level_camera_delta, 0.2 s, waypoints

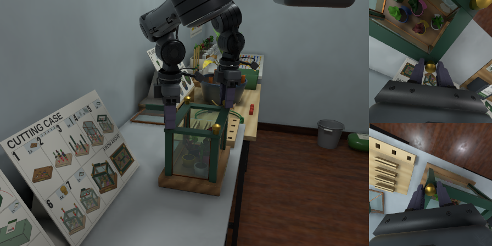R 156 362 1080, 0 100 0, 31 0 -95, 33. L -35 362 890, 0 100 0, 14 0 -99, 33. Base. Camera 571, 1 38 93, 100 -3 0

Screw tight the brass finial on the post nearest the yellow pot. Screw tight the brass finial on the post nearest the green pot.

R500500500500501500467 L500500500500500500467 B500500500
